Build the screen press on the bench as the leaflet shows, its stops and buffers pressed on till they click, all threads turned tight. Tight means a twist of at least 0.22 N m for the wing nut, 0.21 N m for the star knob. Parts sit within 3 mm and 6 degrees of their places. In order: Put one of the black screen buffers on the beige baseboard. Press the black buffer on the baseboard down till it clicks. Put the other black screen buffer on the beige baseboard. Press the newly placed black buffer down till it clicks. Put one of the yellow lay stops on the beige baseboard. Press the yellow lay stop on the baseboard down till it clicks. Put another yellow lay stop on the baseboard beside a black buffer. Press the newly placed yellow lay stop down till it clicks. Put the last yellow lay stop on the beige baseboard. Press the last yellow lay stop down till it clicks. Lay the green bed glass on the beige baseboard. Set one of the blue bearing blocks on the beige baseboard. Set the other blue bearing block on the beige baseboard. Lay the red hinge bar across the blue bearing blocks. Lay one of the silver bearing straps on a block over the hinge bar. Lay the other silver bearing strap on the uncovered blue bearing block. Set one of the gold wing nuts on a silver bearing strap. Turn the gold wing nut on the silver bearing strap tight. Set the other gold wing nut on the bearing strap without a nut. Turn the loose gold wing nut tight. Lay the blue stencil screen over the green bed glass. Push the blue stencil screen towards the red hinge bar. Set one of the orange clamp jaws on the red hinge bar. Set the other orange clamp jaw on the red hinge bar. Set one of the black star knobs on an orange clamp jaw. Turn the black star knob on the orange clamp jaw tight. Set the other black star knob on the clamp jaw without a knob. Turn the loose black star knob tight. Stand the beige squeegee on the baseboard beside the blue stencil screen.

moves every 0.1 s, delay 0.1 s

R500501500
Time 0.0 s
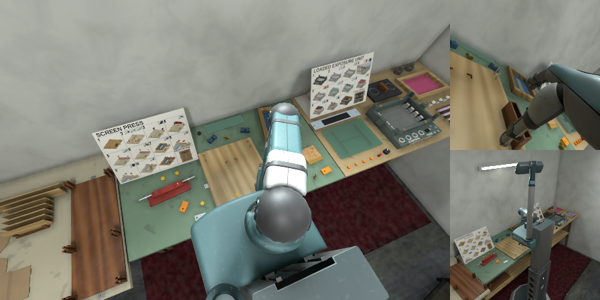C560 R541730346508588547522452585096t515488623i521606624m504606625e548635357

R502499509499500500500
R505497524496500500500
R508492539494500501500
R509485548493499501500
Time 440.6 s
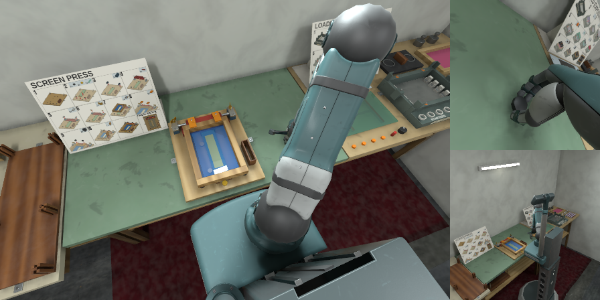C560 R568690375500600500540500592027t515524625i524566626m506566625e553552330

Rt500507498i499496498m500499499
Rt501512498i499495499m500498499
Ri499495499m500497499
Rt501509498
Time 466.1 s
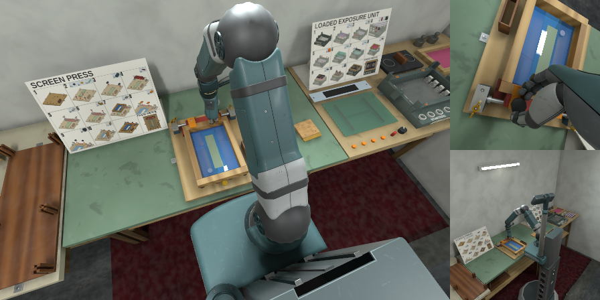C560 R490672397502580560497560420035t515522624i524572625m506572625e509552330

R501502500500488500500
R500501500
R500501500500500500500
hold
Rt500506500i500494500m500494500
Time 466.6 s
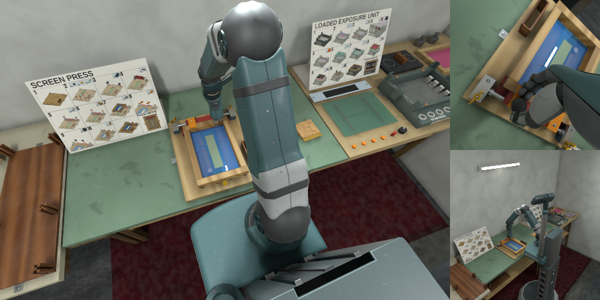C560 R491672397491580560513560421035t515522624i524572625m506572625e510551330

R499502500t500501500i500498500m500499500
R499503500t500507499i500497499m500497499
R500503500500501500500t500504500i500495500m500495500
R500502500500503500500i500496500m500496500
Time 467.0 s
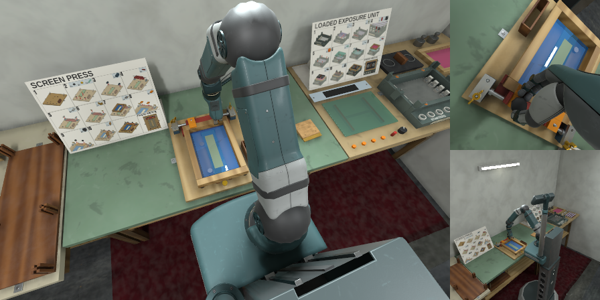C560 R491673397491580560512560421027t515526624i524568625m506569625e510552330

R499501500500511500500t500502501m500496501
R497500501500521500500t500503500i500501500m500502500
R494501501500535500500t500504500
R493501502500546500500t500503499i499498500m500496499
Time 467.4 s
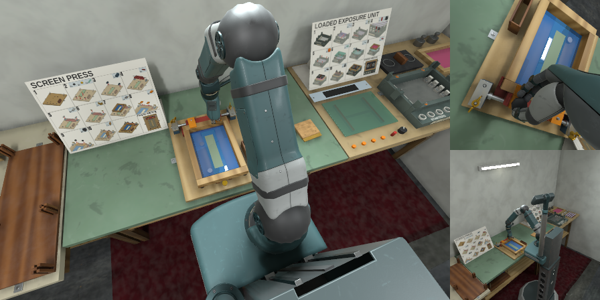C560 R490673397504580560495560420022t515530624i524566625m506568626e509552331

R493501503500553500500t501508498i499494499m500492498
R493501505500555500500t501513496i499491498m500490497
R494501507500556500500
R496501508500556500500t501512496i499491497m499490496
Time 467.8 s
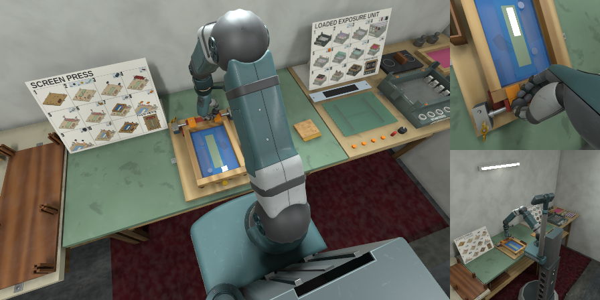C560 R489673398544580541442560445016t515534623i524565625m507566626e506556333

R498502508500558500500
R499502509501559500500
R501502510501560500500t501507498i498494498m500492497
R504502510501560500500t501502500i499498500m500495499
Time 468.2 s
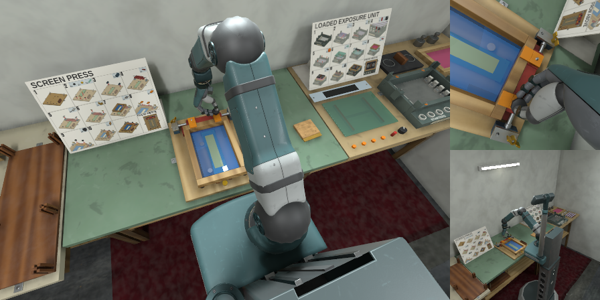C560 R488673399560580495420560506015t515534623i524563625m506565625e506561338

R506502509500561500500
R507501507500561500500
R509501505500561500500
R510502503501561500500m500495498
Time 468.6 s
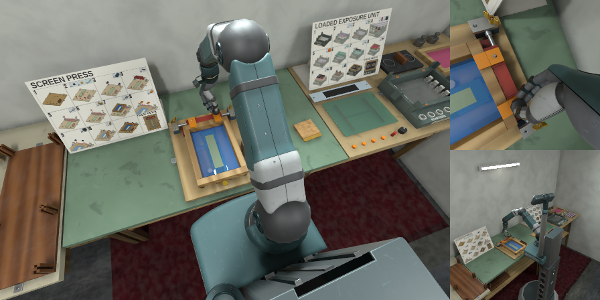C560 R489673401535580451454561565016t515534624i524563625m506565626e509564341

R511502501501561500500
R511502499500560500500t501503499i499497499
R510502497500559500500
R509502495500559500500
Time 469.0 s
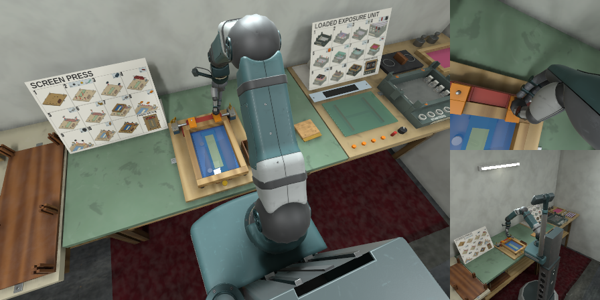C560 R491673402485580442520560577016t515533624i524563625m507565626e513561341

R508501493500558500500
R506502491500557500500
R504502490500556500500
R502501490499556500500
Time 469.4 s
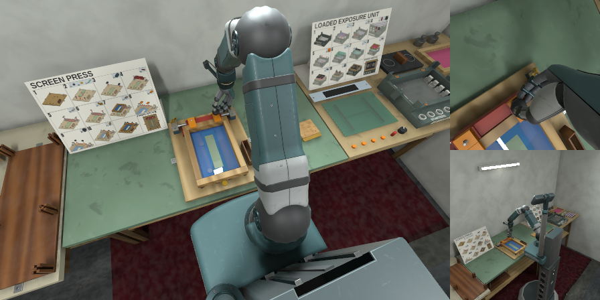C560 R492673401447580472570560538016t515533624i524563625m507565626e516556337

R500502490499555500500
R499502491500553500500
R497502491500553500500
R495502493499552500500
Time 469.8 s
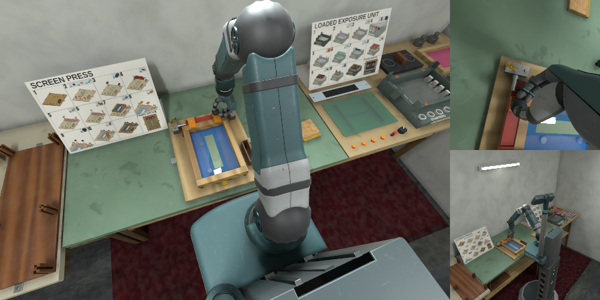C560 R492673399442580518576561477016t515533624i524563625m507565626e515552333

R494502494499552500500
R493502495499548500500
R495502496500531500500
R497502499500512500500
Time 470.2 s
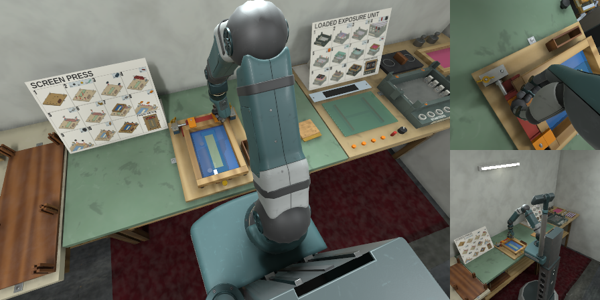C560 R491673398467580551543560433016t515533624i524563625m507565626e512551331

hold
hold
R500499500500494500500t501502500i500499500m500497499
R502496500500487500500t500501500m500499500
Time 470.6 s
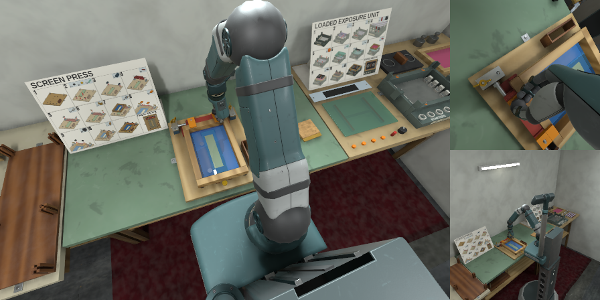C560 R491673398469580552540560431016t516533624i524563625m507564626e512551330

R504496502500471500500t500499500i500501500m500501500
R505498505500456500500t499495500i500503500m500503500
R505501508500449500500t500493500i500505500m500505500
R504502509500447500500t500491501i500508500m500508500
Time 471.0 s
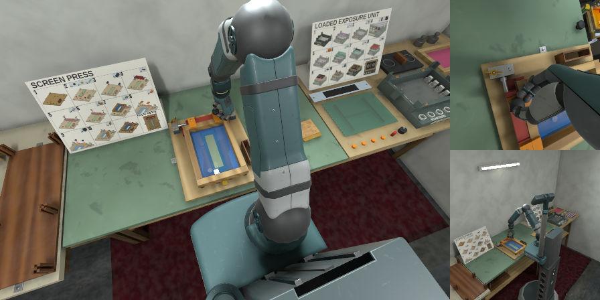C560 R492672398449580533567560457020t515531624i524566625m507566626e514550330

R502502508500446500500t500492501i500505500m500505500
R500501508500446500500i500503500
R499501509500445500500
R497501509500444500500
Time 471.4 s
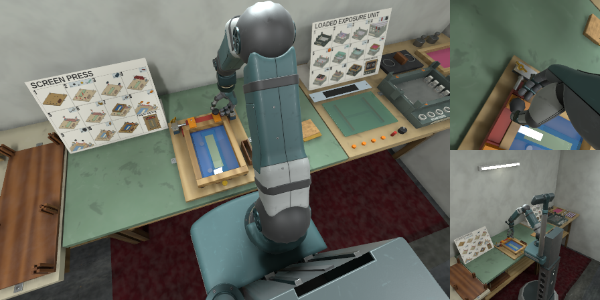C560 R493672400441580488578560516034t515523625i524572625m507572626e516553334

R495501508500442500500
R493501507500441500500
R492501505501441500500
R491501503500440500500
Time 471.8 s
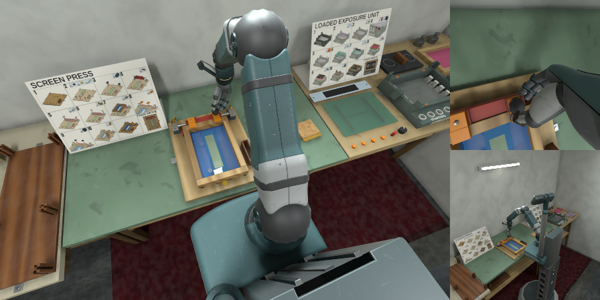C560 R491672402469580448541560568035t515522625i524572625m507572626e515558339

R491501501500439500500
R491501499500441500500
R492501498500451500500
R494501498500462500500
